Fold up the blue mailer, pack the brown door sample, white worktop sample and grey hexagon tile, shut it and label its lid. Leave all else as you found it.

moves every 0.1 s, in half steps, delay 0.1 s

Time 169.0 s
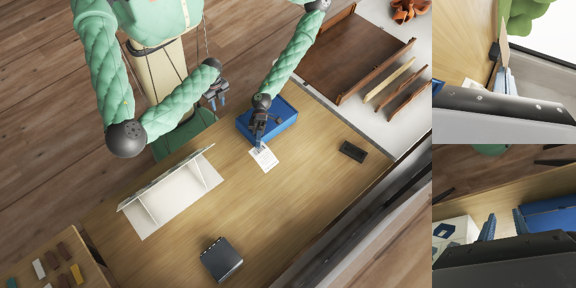C560 R486801468507599490581500559036e418702375 L523799416486514402503401485000e596744567

R570490423510500507500 L500498609504502495500e514470582
R568490425510500507500 L500498607502502494500e510470581
R569490425510500507500 L501500609501502496500e508466582
R574492431510500507500 L505504611503502497500
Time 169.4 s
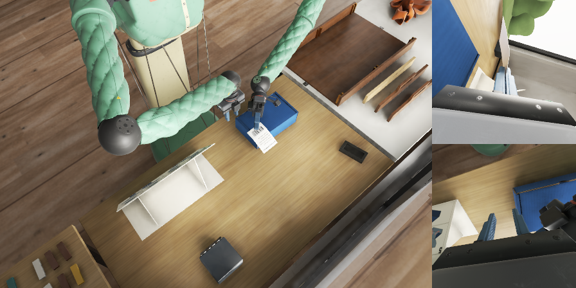C560 R500799452502600497581500559036e417694373 L524799439486517403500401483000e599737586

R580498445510500507500 L513506607503502497500
R588506473510500507500e559514520 L525514600501502496500
R595514496512498508500e578524531 L534524592
R598520522512498508500e588536540 L523532562506500502500
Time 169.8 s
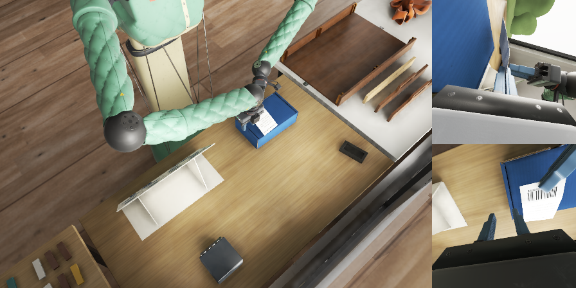C560 R518799441495600505581501559036e424693375 L527801462485519403497402481000e599729604

R591526537510500507500e586544546 L502538528510498507500
R588528546511500505500e590548553 L491538510514498509500
R578528545507500504500 L488532505514498509500
R538532545499500497500 L491516501
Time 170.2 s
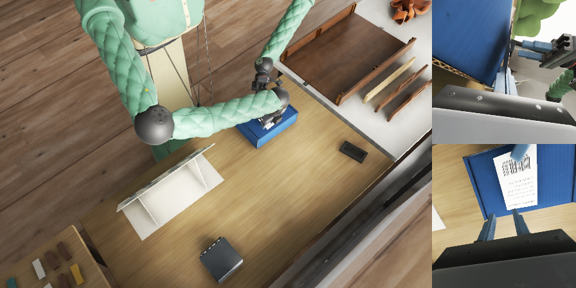C560 R540806448489598515580500560036e445702387 L530810471485526405502404474000e599727609

R496534541490500493500 L495504503503500503500
R479534527492500493500
R485530514 L496496501
R492522504
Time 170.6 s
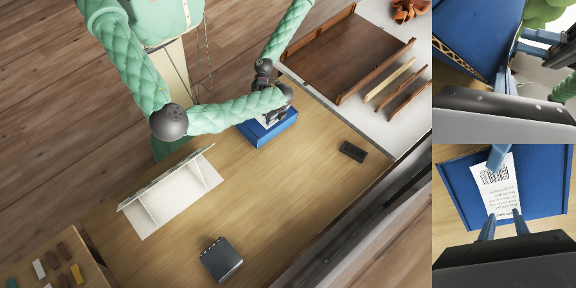C560 R542812455491599511580501560036e448705389 L529812471484528405504404471000e599727609

R497514501
R498514499
hold
hold
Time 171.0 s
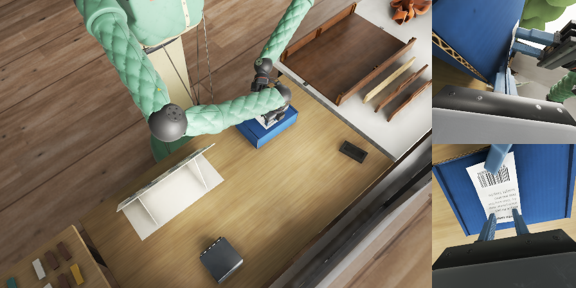C560 R541814455492599511580500560035e448707389 L529812471484528405505404471000e598727609

L497496497501498496513
L495492496504498495500
L487490507
R496510501 L478488523
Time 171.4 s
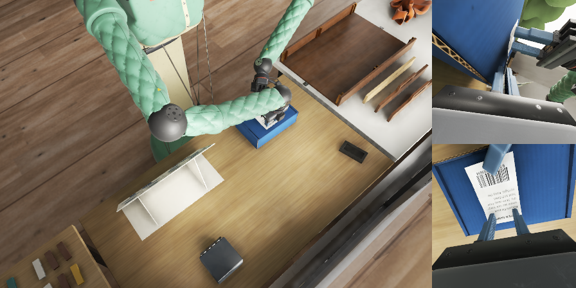C560 R542815455492599511580500560036e448707389 L529811471485528405504404471014e599728608

L465480546499500497500e500488519
R495508503 L459468563497500497500e499478531
R494496505 L497464570492500500500e501456551
R488484511 L540462573489500503510e503432564
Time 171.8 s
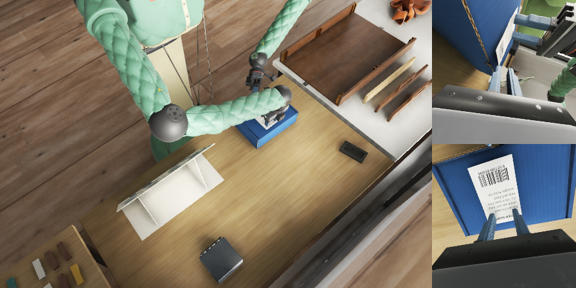C560 R542815455492599511580500560036e448707389 L523808479486528405502404471013e598725613

R476486530e504494501 L563464574489502503500e505420564
R465494546 L566464571489502503535
R470506537 L568468565489502503500
R483510516 L560474555491500503530
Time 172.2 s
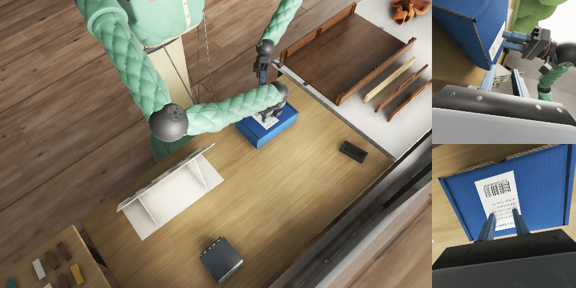C560 R538814461492599511580500560036e448706389 L535800495485520403504402479044e599709627

R492510504 L557480545491500503500
R496508501 L556482543493500502531
R498508499 L555484540493500502500
R498506499 L551484539493500502500
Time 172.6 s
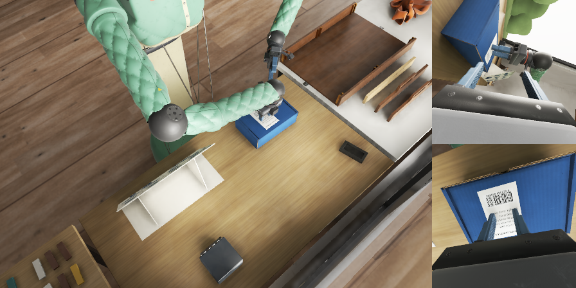C560 R536815463492599511580500560036e447708389 L549796506484514402506401485100e597695636

R495494503 L532490525
R491482510 L510494509497500501500
R477484528e506496502
R463496543e507502504
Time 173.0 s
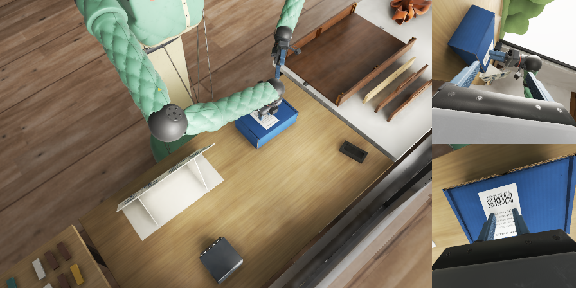C560 R535814464491599511580500559036e447707389 L555794511483511402508401488100e597692638

R469506539 L496496501
R483508520
R494510505
R497512501
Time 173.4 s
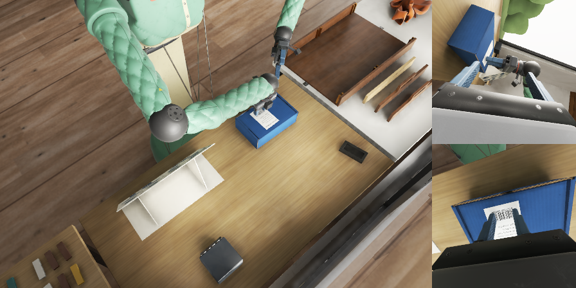C560 R530815471492599511580500560036e447708389 L555794511484510402508401488100e597692638

hold
R498504499
R498484499
R495458496498500499522
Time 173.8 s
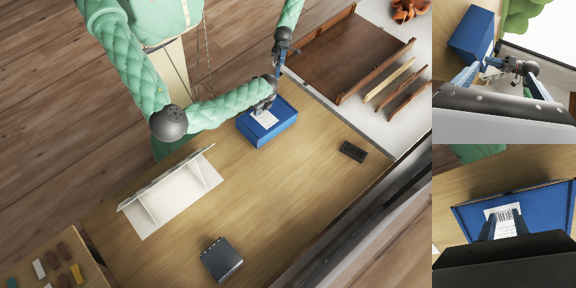C560 R530815471491599511580500560036e447708390 L555794511484510402508401488100e597692638

R485432481497500497500e486454479
R472418462497500497540e468442467
R465416451497500497535e459440464
R462416448495500496535e453442464
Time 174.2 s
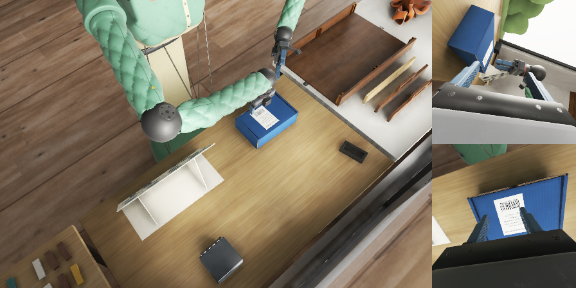C560 R527802465493599509580500559076e443700385 L555794511484510402508401488100e597692638

R464418449495500496500e455440469
R469424453495500496500
R482452471
hold
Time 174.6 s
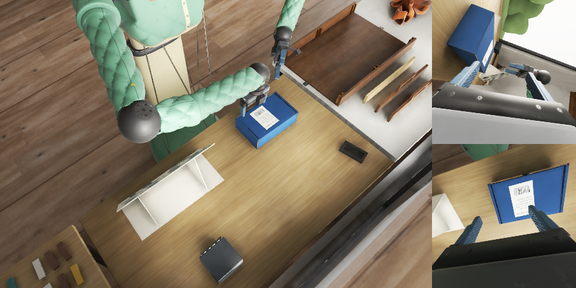C560 R520785455497600505580500559100e432687377 L555794511484510402508401488100e597692638

R497498501
R497498501
hold
hold
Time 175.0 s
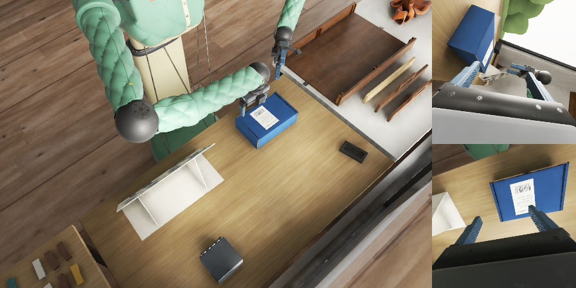C560 R520785454496600505580500559100e431685376 L555794511484510402508401488100e597692638

R494498500 L494496500
R492496498 L492498498
R492496498 L492498498
L494498498
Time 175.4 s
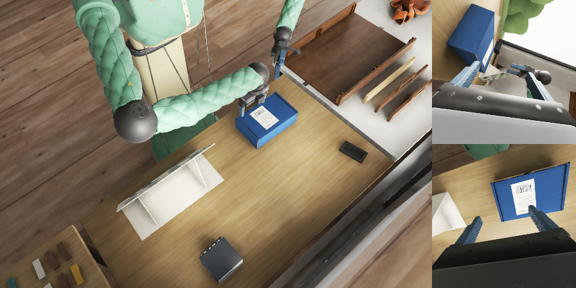C560 R519785454496600505580500559100e430685376 L554794510484510402508401488100e597692638

hold
hold
hold
hold
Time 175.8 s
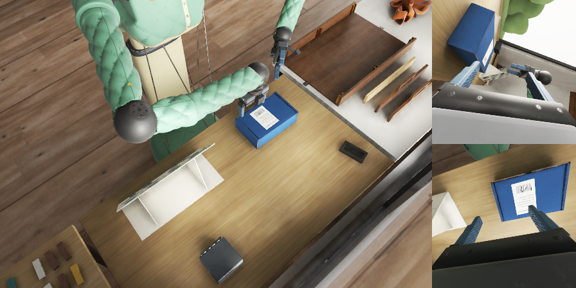C560 R519785454496600505580500559100e430685376 L554794510484510402508401488100e597692638

hold
hold
hold
hold
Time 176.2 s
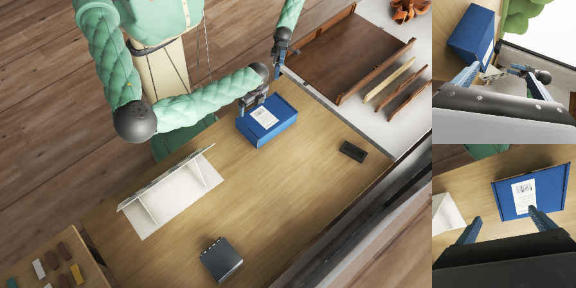C560 R519785454496600505580500559100e430685376 L554794510484510402508401488100e597692638

done
